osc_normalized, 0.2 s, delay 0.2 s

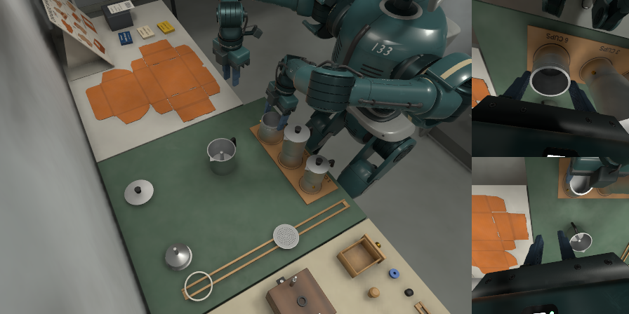R 398 -202 1024, 0 0 -100, -25 97 0, 29. L 283 -111 872, 20 0 -98, 0 100 1, 76. Base. Camera 733 474 1674, -26 -51 -82, -89 46 0

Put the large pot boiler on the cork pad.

[0.000, 0.000, 0.000, 0.000, 0.000, 0.000, 0.47, 0.000, 0.000, 0.000, -0.004, -0.005, 0.000, -0.60, 0.000, 0.000, 0.000]
